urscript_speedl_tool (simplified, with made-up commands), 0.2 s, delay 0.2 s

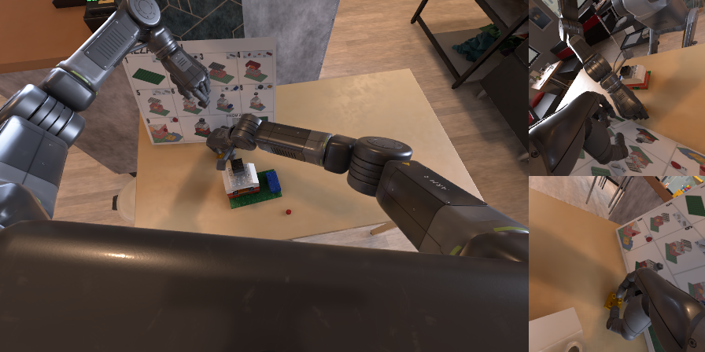R -137 688 371, 0 100 0, -86 0 51, 8, tips 17 29 107, 18 60 109, 6 44 74, -10 40 66, -22 39 60. L -191 520 446, 0 100 0, -82 0 57, 17, tips 16 -24 107, 17 -69 108, 6 -43 74, -10 -41 66, -21 -39 59. Base. Head 5 66. Camera 692, 0 92 39, 100 0 0

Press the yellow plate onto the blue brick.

right: speedl(in_tool([0.000, -0.003, -0.049, 0.00, 0.00, 0.00]), a=5)
right: rq_move(255)
right: set_thumb([0.000, 0.000, 0.000])
right: set_index([0.000, 0.000, 0.000])
right: set_middle([0.000, 0.000, -0.013])
right: set_ring([0.000, 0.000, -0.013])
right: set_little([0.003, 0.003, -0.007])
left: speedl(in_tool([0.000, 0.000, 0.000, 0.00, 0.00, 0.00]), a=5)
left: rq_move(208)
left: set_thumb([0.000, 0.000, 0.000])
left: set_index([0.000, 0.000, 0.000])
left: set_middle([0.000, 0.000, 0.000])
left: set_ring([0.000, 0.000, 0.000])
left: set_little([0.000, 0.000, 0.000])
set_base([0.000, 0.000, 0.00])
set_head([0.00, 0.00])
